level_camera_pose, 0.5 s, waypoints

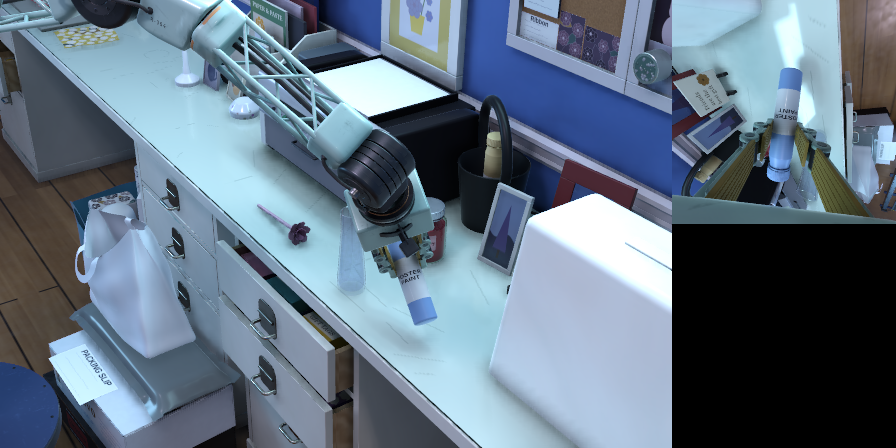R 117 881 1359, 18 82 55, -95 29 -12, 41. Base. Camera 1763, 0 51 86, 100 1 0
R529720590518582555405529488041 B500500500

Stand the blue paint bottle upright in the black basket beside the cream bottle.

R530719588530561573405526518038 B500501500
